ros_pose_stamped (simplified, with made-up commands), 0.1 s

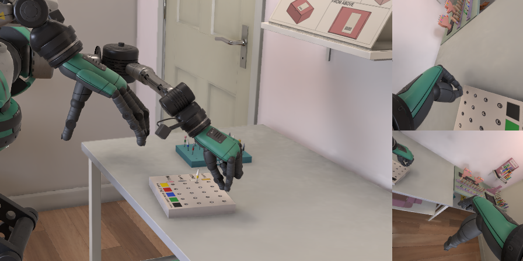R 370 -419 294, 0 0 -100, 100 0 0, 96, tips 15 -12 123, 21 106 124, 4 106 125, -13 107 122, -28 104 102. L 617 -58 63, 17 16 -97, -84 54 -5, 0, tips 15 -41 125, 17 -53 126, 6 -44 73, -10 -40 65, -21 -40 58. Camera 438 -1421 614, 8 95 -30, 100 -7 4
right_pose: {position: {x: 0.3704, y: -0.4185, z: 0.2937}, orientation: {x: -0.707, y: -0.707, z: 0.000, w: 0.001}}
right_gripper: {position: 0.0960}
right_thumb: {thumb_x: 0.0149, thumb_y: -0.0120, thumb_z: 0.1231}
right_index: {index_x: 0.0211, index_y: 0.1056, index_z: 0.1242}
right_middle: {middle_x: 0.0039, middle_y: 0.1063, middle_z: 0.1253}
right_ring: {ring_x: -0.0126, ring_y: 0.1067, ring_z: 0.1216}
right_little: {little_x: -0.0282, little_y: 0.1043, little_z: 0.1022}
left_pose: {position: {x: 0.6166, y: -0.0583, z: 0.0632}, orientation: {x: -0.478, y: 0.870, z: 0.032, w: 0.113}}
left_gripper: {position: 0.0000}
left_thumb: {thumb_x: 0.0145, thumb_y: -0.0407, thumb_z: 0.1249}
left_index: {index_x: 0.0168, index_y: -0.0527, index_z: 0.1257}
left_middle: {middle_x: 0.0063, middle_y: -0.0440, middle_z: 0.0733}
left_ring: {ring_x: -0.0097, ring_y: -0.0402, ring_z: 0.0650}
left_little: {little_x: -0.0211, little_y: -0.0395, little_z: 0.0585}

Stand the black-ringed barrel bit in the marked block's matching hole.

right_pose: {position: {x: 0.3703, y: -0.4185, z: 0.2938}, orientation: {x: -0.707, y: -0.707, z: 0.000, w: 0.001}}
left_pose: {position: {x: 0.6169, y: -0.0584, z: 0.0699}, orientation: {x: -0.478, y: 0.870, z: 0.033, w: 0.113}}
left_thumb: {thumb_x: 0.0145, thumb_y: -0.0407, thumb_z: 0.1239}
left_index: {index_x: 0.0163, index_y: -0.0527, index_z: 0.1252}
left_middle: {middle_x: 0.0063, middle_y: -0.0439, middle_z: 0.0735}
left_ring: {ring_x: -0.0099, ring_y: -0.0403, ring_z: 0.0652}
left_little: {little_x: -0.0209, little_y: -0.0397, little_z: 0.0584}
